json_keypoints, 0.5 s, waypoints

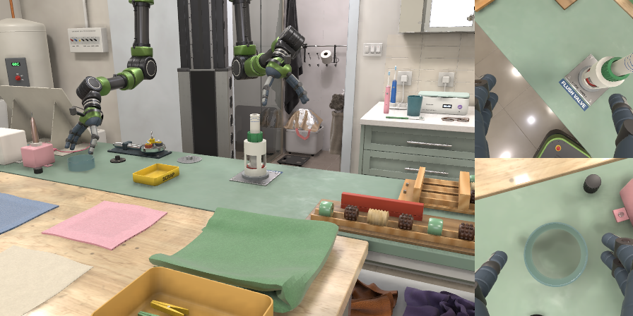R 575 -292 74, 45 -22 -87, -45 -90 0, 111, tips 0 -65 146, 12 63 147, -12 64 147. L 486 433 239, 44 24 -87, 47 -88 0, 126, tips 0 75 145, 12 -74 147, -12 -74 147. Base. Camera 1931 543 465, -94 -18 -28, -18 98 -2
{"right": {"points": [521.5, -265.5, 178.3, 604.4, -233.4, 74.4, 546.0, -350.8, 74.3], "thumb": [0.0, -64.9, 145.5], "index": [11.5, 63.1, 147.0], "middle": [-11.5, 63.6, 146.9]}, "left": {"points": [433.2, 405.1, 343.2, 520.0, 368.7, 238.9, 451.8, 497.9, 239.4], "thumb": [0.0, 75.2, 145.4], "index": [11.5, -74.1, 146.5], "middle": [-11.5, -74.1, 146.5]}, "base": [0.0, 0.0, 0.000]}

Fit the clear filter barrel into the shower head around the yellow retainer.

{"right": {"points": [522.0, -266.3, 133.9, 604.6, -233.4, 29.9, 547.0, -351.4, 29.8], "thumb": [0.0, -65.2, 145.4], "index": [11.5, 63.5, 146.9], "middle": [-11.5, 64.0, 146.8]}, "left": {"points": [433.7, 404.8, 343.2, 520.5, 368.5, 238.8, 452.3, 497.7, 239.4]}, "base": [0.0, 0.2, 0.000]}
